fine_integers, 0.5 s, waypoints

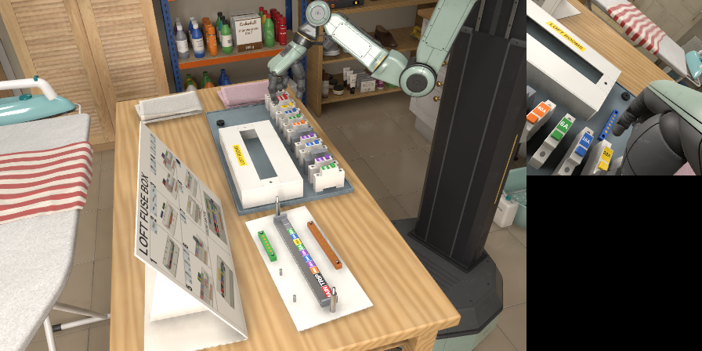R 394 -363 112, -6 3 -100, 92 -37 -7, 34, tips 19 19 148, 19 93 150, 8 52 90, -13 48 79. Base. Camera 1196 627 735, -46 -66 -59, -80 60 -5
39429,-36283,11197,-25558,-17225,546,3430,1947,1927,14835,1925,9309,15008,799,5225,8953,-1336,4829,7942,0,0,0

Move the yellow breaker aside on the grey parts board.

38800,-36897,10748,-25541,-17181,659,3446,1956,1936,14834,1925,9287,15007,784,5236,8894,-1336,4828,7952,-1,0,-5
